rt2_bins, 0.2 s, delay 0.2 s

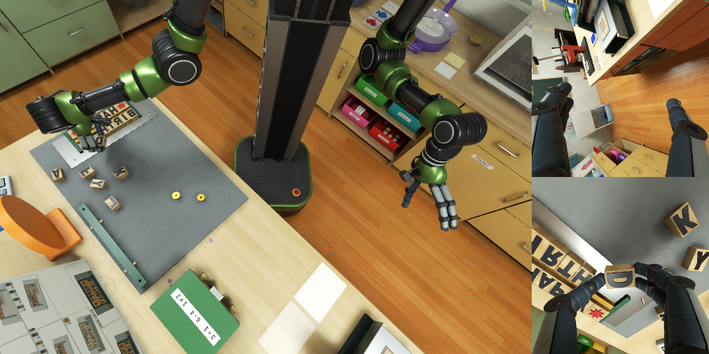R 203 -678 72, 1 -1 -100, 100 7 1, 35, tips 0 -27 145, 12 25 147, -12 25 146. L 495 294 251, 77 14 -62, -61 -9 -78, 126, tips 0 75 145, 12 -74 147, -12 -74 147. Base. Camera 679 -203 869, -41 10 -91, 2 99 10

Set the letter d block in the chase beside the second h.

0 120 122 128 126 128 170 213 128 128 128 128 128 128 128 128 128 128 128 128 128 128 128 0 128 128 128 128 128 128 128 128 128 128 128 128
